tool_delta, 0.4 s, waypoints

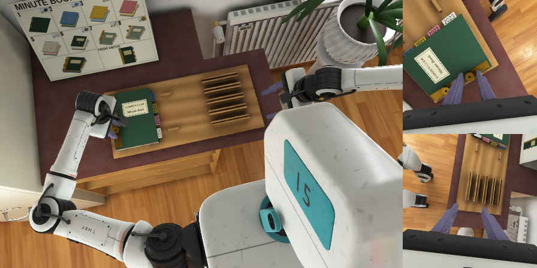R 214 925 351, -34 93 13, -21 -21 95, 65. L -299 1058 304, 0 100 0, -22 0 -98, 35. Base. Camera 1913, 0 96 26, 100 0 0

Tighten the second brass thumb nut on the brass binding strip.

R500500500500500500500 L500500500500500389500 B500500500
